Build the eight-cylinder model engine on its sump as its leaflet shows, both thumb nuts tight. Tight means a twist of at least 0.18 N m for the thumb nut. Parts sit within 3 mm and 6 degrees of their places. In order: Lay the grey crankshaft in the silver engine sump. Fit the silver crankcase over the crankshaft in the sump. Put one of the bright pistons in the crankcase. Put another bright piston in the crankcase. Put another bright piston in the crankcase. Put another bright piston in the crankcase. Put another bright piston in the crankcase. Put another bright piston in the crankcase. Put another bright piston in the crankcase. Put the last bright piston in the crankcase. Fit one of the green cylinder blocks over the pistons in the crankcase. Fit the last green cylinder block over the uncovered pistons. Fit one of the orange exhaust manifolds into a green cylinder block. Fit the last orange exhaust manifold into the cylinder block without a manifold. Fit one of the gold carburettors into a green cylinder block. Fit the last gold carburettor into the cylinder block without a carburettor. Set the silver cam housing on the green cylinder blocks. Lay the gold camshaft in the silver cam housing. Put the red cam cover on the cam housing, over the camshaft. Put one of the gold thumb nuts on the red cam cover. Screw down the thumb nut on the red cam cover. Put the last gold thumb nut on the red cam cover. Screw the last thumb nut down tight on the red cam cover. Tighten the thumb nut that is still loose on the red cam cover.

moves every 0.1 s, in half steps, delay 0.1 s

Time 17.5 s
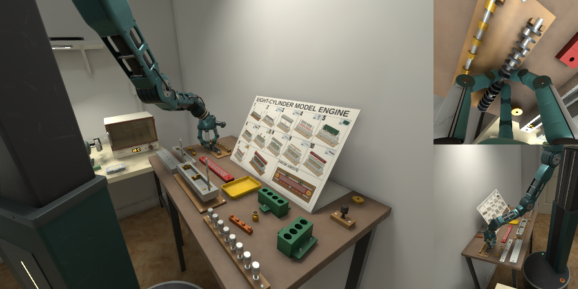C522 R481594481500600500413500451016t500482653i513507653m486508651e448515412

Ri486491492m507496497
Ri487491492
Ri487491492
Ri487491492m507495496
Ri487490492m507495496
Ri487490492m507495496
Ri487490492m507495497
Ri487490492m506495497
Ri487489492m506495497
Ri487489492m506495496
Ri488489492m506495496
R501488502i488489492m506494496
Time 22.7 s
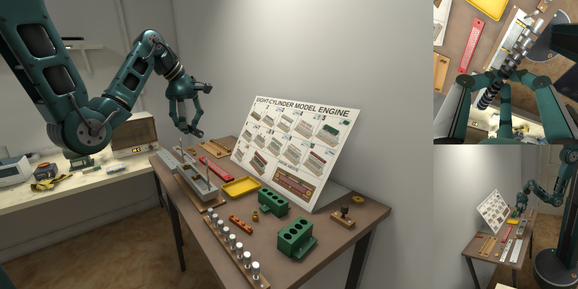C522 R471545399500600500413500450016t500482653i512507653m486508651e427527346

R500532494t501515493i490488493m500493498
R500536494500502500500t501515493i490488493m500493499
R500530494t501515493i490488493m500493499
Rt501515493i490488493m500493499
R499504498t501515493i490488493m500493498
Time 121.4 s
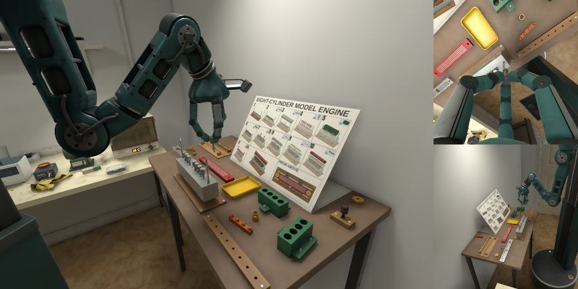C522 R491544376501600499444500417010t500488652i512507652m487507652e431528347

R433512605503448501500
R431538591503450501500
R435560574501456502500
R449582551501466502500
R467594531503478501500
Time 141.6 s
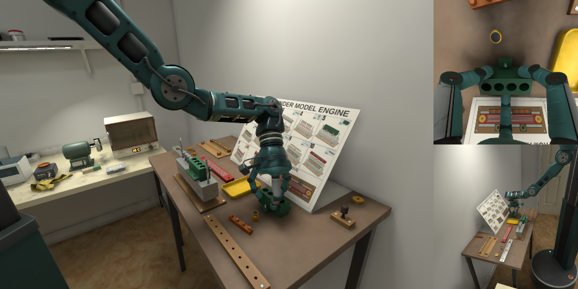C522 R530591368500600500502500600046t500468652i527515652m472516652e472511363

Rt500508498i490495497m512493496
hold
hold
hold
R500482500
R501464502500504500500
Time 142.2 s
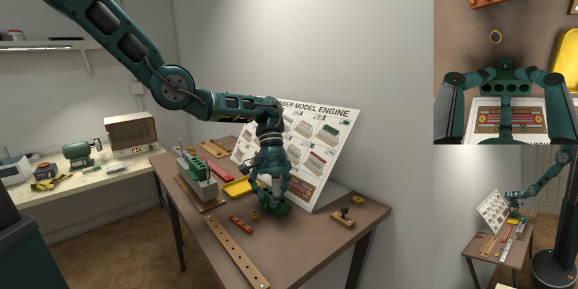C522 R530591368500600500502500600040t500473651i522513650m472516652e472511363

R497458514500514500500
R495460530500526500500
R492464549506538493500
R487466557511544485500
R481472555521538472500
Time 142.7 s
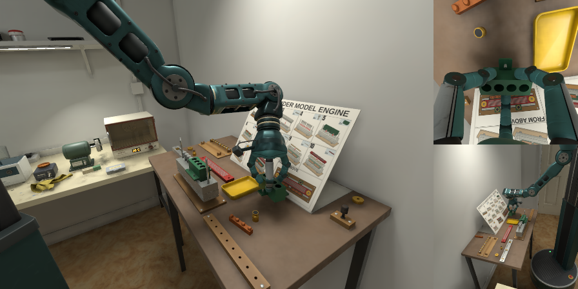C522 R529582375504600502523497597040t500474651i522513650m471516652e472511365

R480472547529532460500
R475472545536534457500
R472468548545548462500
R471468551551560471500
R471468546554570484500
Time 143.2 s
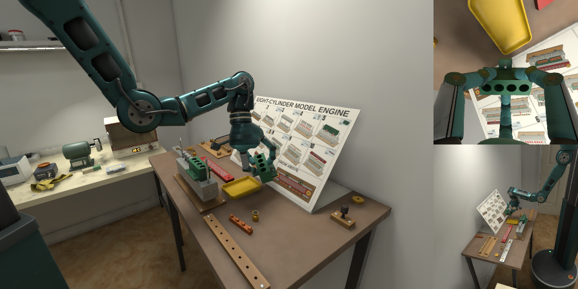C522 R524574389540589523549458576040t500474651i522513650m472516652e454522360

R471470544555576497500
R469470541554578510500
R468470537550578523500
R468468533548576532500
R465468531544574538500
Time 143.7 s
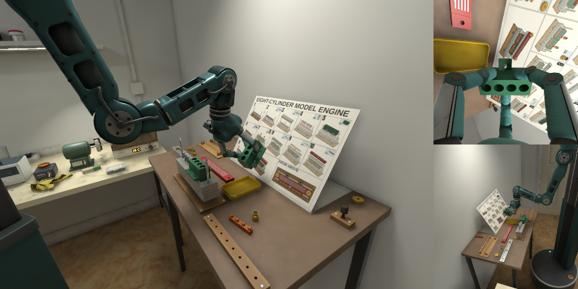C522 R516566399553580527582443506040t500474651i522513650m471516652e443525355

R463466530539570547500
R456466531533568554500
R449462529524564559500
R440460527515560559500
R429456522504556557500
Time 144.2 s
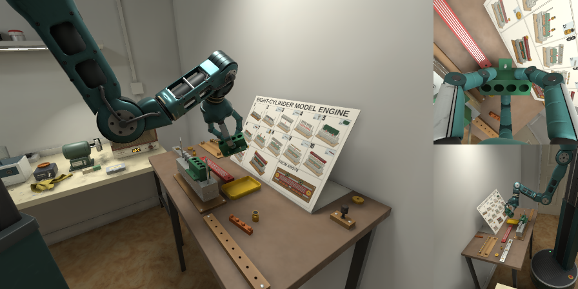C522 R504558407530592524581488443040t500474651i522513650m471517652e445525355

R420458520493552551500
R417462514484548539500
R427472511479542528500
R446486505479532517500
R466496501485520510500
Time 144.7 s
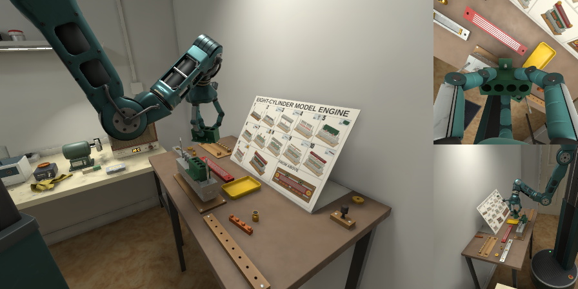C522 R484549411503600507550504414040t500474651i522513650m471517652e444525358

hold
R497498499
hold
hold
B497500500
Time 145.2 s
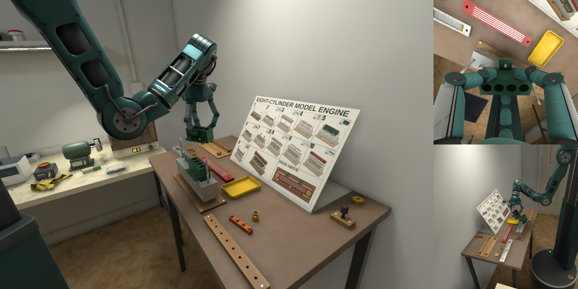C522 R481549411501600502545501411040t500474651i522513650m471517652e443525359

B486500500
B470500499
B457500499
B451500499
B455500499
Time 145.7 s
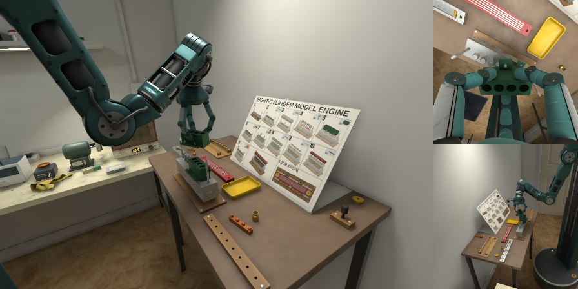C522 R477550399500600501545501411040t500474651i522513650m471517652e439525350

B468500500
hold
hold
hold
hold
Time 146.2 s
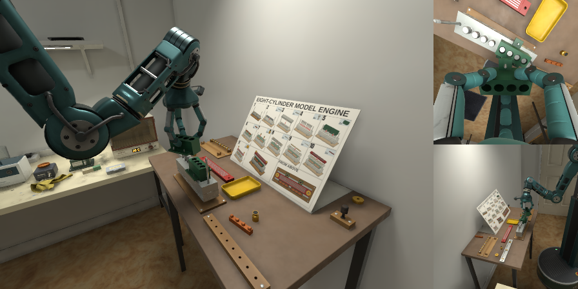C522 R472549389501600502545502411040t500474651i522513650m471517652e434525337

hold
hold
hold
R499500503
hold
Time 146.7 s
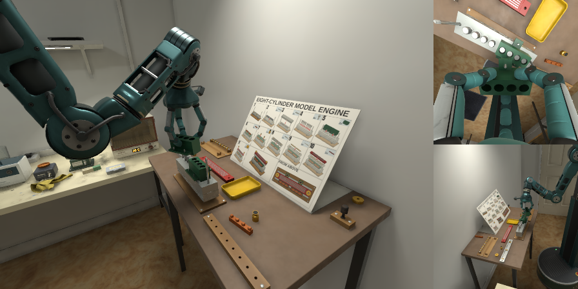C522 R472549388501600502545502411040t500474651i522513650m471517652e434525337

hold
R498498501500502500500
R495500509500508500500
R493506525500518500500
R492516549498532501500
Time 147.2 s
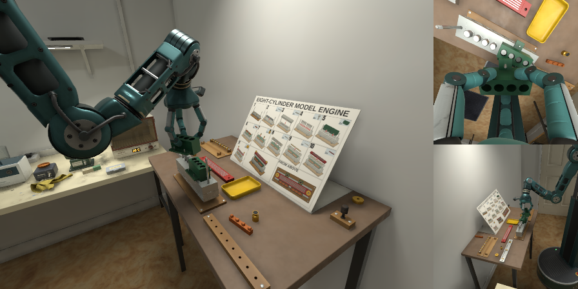C522 R472550390501600502541501409040t500474651i522513650m471517652e434525337

R489524567498542501500
R485530575498548501500
R486534571500546500500
R488532550500534500500
R493528531502522499500
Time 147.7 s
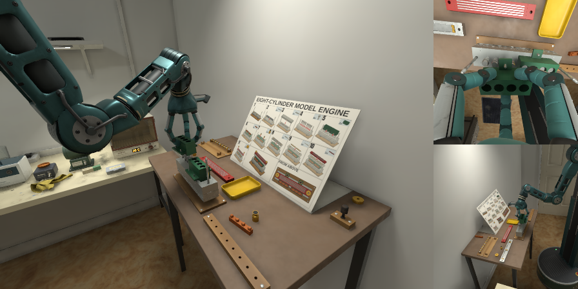C522 R469558407500600500506500400040t500474651i522513650m471517652e431525342

R497516514
R499506503502504499500
hold
hold
hold
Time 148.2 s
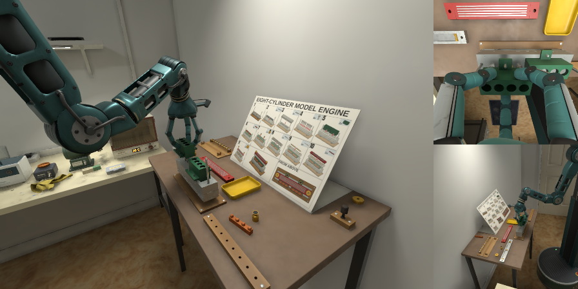C522 R468561409500600500499500400040t500474651i522513650m471517652e430525342

hold
R503500501499500503500
R507504501499500507500
R510506503497500508500
R506506500498500505500
R503506501
